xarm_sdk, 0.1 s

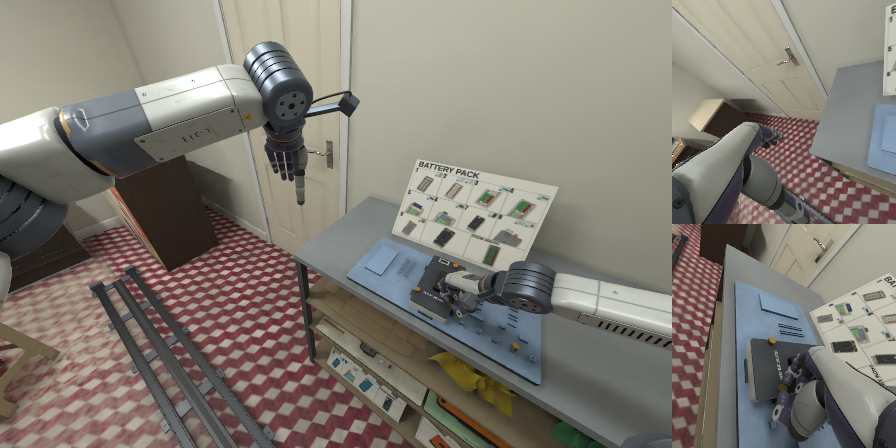R 412 -391 42, -1 0 -100, 100 5 -1, 2, tips 17 34 105, 18 58 108, 6 45 63, -10 43 56, -22 42 51. L 588 -39 341, 0 0 -100, -100 0 0, 96, tips 15 12 123, 21 -106 124, 4 -106 125, -13 -107 122, -28 -104 102. Base. Camera 135 -19 560, 79 -18 -58, -23 -97 0
right.set_servo_cartesian([411.6, -391.4, 41.7, -179.7, -0.1, 93.1])
right.set_gripper_position(19)
right.move_thumb(17.3, 34.3, 105.5)
right.move_index(18.3, 58.4, 107.6)
right.move_middle(6.1, 44.7, 62.7)
right.move_ring(-10.1, 42.7, 55.9)
right.move_little(-21.6, 41.7, 51.3)
left.set_servo_cartesian([588.5, -39.3, 341.4, -180.0, 0.0, -90.0])
left.set_gripper_position(850)
left.move_thumb(15.0, 12.0, 123.1)
left.move_index(21.1, -105.7, 124.2)
left.move_middle(4.0, -106.2, 125.3)
left.move_ring(-12.6, -106.9, 121.5)
left.move_little(-28.2, -104.4, 102.2)
base.move(0.0, 0.0, 0.0)

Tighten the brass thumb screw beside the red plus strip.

right.set_servo_cartesian([411.8, -392.5, 40.7, -179.9, 0.1, 69.7])
right.set_gripper_position(0)
right.move_thumb(18.0, 39.1, 104.0)
right.move_index(19.2, 53.7, 105.1)
right.move_ring(-10.3, 42.8, 55.7)
right.move_little(-21.0, 41.0, 52.0)
left.set_servo_cartesian([588.9, -39.6, 341.2, -180.0, 0.0, -90.0])
